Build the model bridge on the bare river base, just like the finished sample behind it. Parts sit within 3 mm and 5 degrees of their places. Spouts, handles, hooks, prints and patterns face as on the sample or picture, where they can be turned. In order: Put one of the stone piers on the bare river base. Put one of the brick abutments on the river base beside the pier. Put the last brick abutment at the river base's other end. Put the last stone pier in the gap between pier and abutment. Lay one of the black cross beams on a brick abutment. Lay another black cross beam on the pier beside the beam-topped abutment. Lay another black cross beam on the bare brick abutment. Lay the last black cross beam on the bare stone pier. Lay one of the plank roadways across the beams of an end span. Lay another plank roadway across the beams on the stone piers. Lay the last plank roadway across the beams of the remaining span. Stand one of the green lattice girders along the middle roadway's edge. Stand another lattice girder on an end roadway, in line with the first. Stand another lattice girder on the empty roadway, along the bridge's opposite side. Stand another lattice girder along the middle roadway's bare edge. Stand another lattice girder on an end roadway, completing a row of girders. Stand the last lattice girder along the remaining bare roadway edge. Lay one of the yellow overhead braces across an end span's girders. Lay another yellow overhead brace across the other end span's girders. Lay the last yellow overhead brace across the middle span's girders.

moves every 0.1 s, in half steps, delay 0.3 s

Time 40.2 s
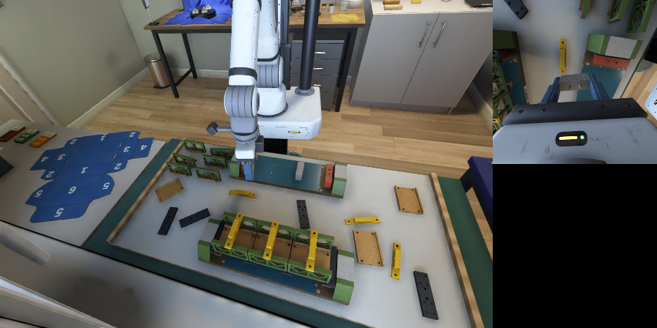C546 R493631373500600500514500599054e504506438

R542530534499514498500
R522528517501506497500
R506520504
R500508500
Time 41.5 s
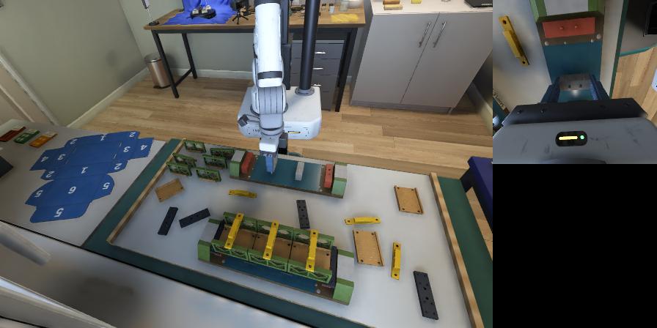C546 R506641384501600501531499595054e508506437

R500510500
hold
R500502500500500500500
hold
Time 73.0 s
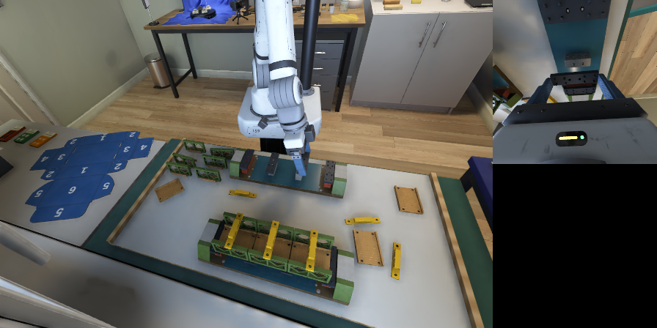C546 R529631376527596491530500595089e511504442

R500500500
hold
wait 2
R500512500
R500522500
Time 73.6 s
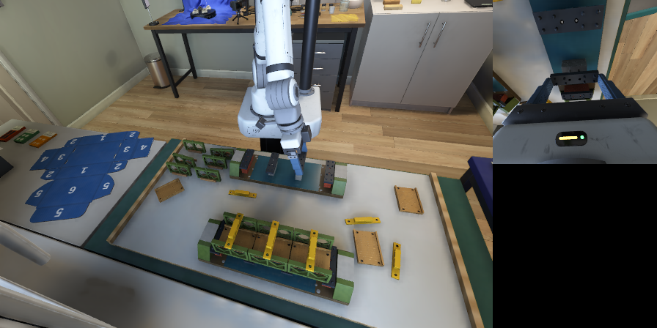C546 R529633377526596492530500595089e511505441

R500522500500502500500
R500514500
R500512500
R500510500
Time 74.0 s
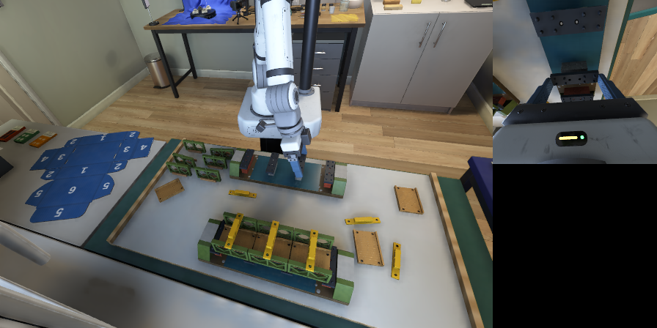C546 R529636377526596492531500595089e511506438

R500506500
hold
hold
R500502500500500500511
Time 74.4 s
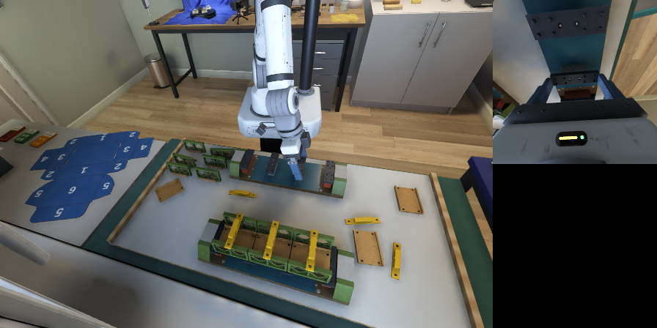C546 R529638377526596492531500595089e511506437

hold
hold
hold
hold
hold
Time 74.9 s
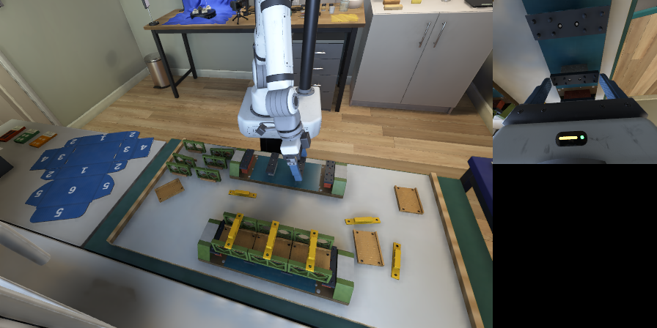C546 R529638377527596492531500595100e511506436

R502490499
R501474497
R509460481499498503500
R522456454500496506500
R534468432504496509500
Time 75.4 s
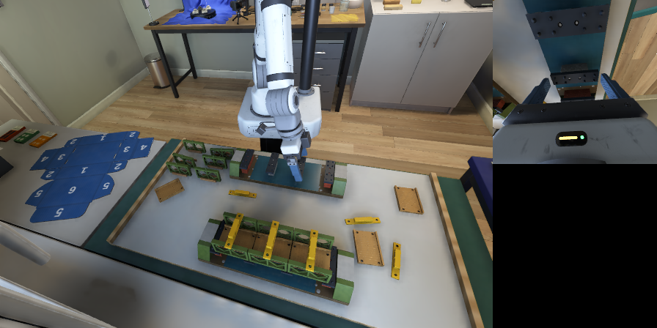C546 R529636377526596492531500595100e511506438

R541482416504496509500
R545492410504494509500
R546496407502494510500
R546498407502494510500
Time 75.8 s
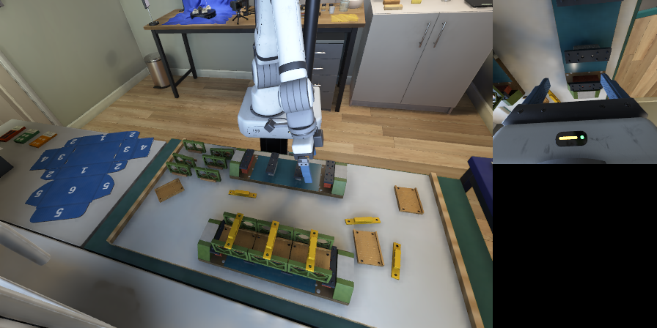C546 R535629363521598494528500596100e515507434

R546498407502496510500
R546502407503496512500
R546508407503494512500
R545518410500494511500
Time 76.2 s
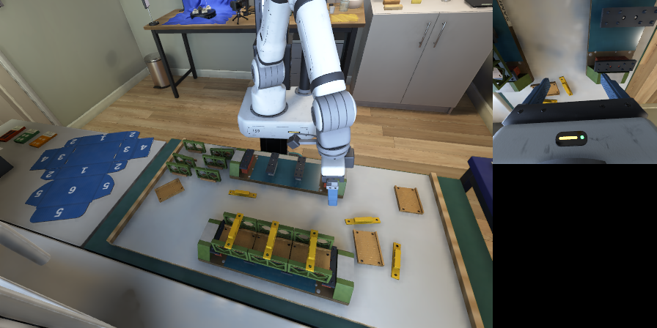C546 R544628345514599497524499597100e520513422

R544530413500494511500
R537544426501496508500
R525558446501496508500
R513556469
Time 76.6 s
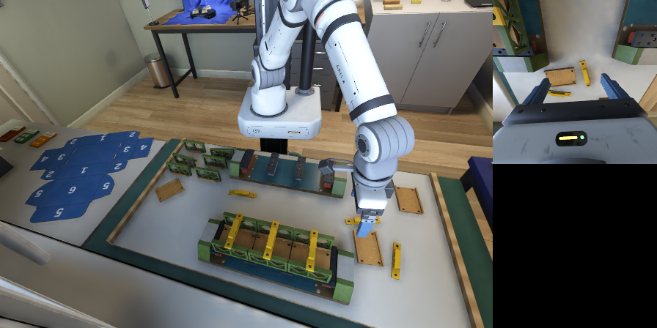C546 R556632323504600500520500598100e530530402

R505540487499498503500
R501522497
hold
hold
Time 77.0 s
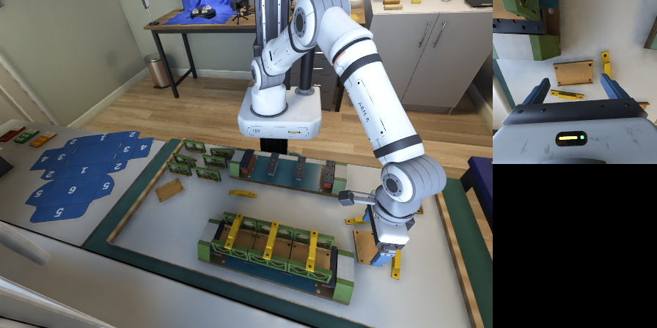C546 R559643315500600501518499598100e534540394

hold
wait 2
R500512500
R500526500
R500528500
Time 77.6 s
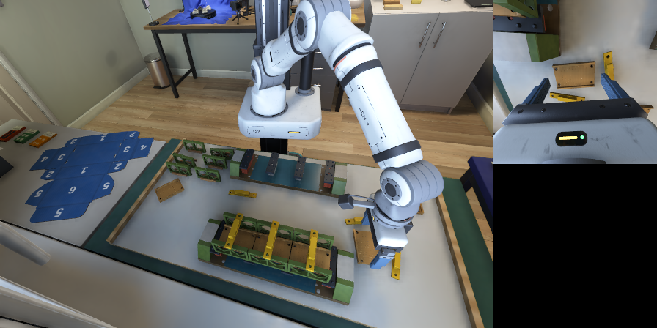C546 R559645315500600500518500598100e534542393

R500520500
hold
hold
hold
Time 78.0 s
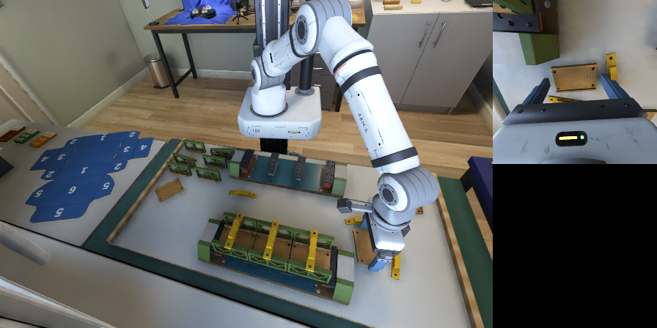C546 R559649315500600500518500598100e535544392

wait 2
R498500501500500500476
hold
R500500500
hold
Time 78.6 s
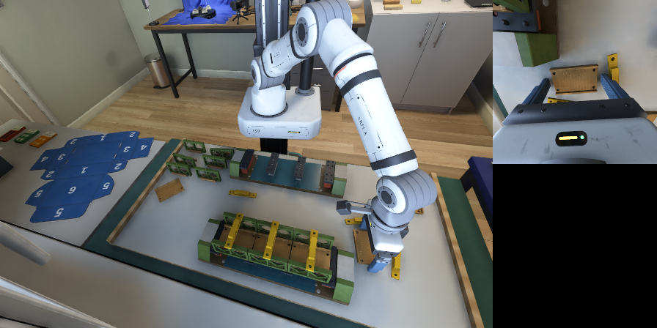C546 R559650315500600500518500598100e535544392

hold
hold
R500498500
R500496500
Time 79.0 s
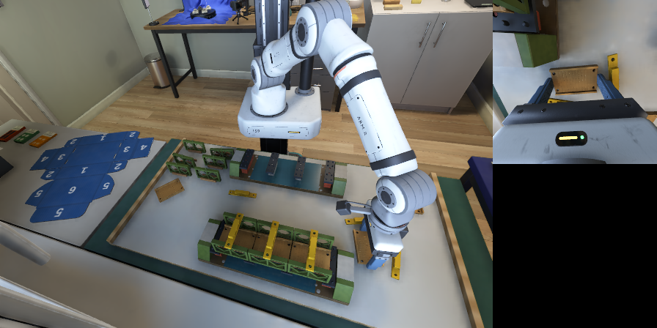C546 R559650315500600500518500598085e535544392

R500486500
R499472503500498500500
R499456507500490500500
R495448513500478500500
R493446520500470500500
